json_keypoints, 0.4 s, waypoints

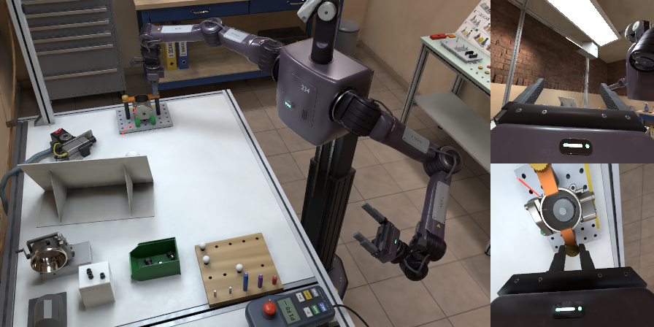R 321 -739 150, 0 0 -100, -51 -86 0, 26. L 250 443 319, 45 -69 57, -84 -55 0, 110. Base. Camera 1052 953 1282, -45 -61 -65, -82 57 3
{"right": {"points": [320.9, -738.9, 269.8, 332.4, -719.5, 149.8, 309.1, -758.5, 149.9]}, "left": {"points": [195.8, 525.6, 251.5, 195.3, 407.3, 319.5, 304.3, 478.3, 319.4]}, "base": [0.0, 0.0, 0.000]}

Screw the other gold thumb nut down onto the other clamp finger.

{"right": {"points": [320.7, -738.6, 269.7, 337.5, -735.3, 149.7, 303.7, -742.0, 149.7]}, "left": {"points": [196.1, 525.2, 251.0, 195.4, 407.2, 319.5, 304.4, 478.1, 319.4]}, "base": [0.2, 0.2, 0.000]}
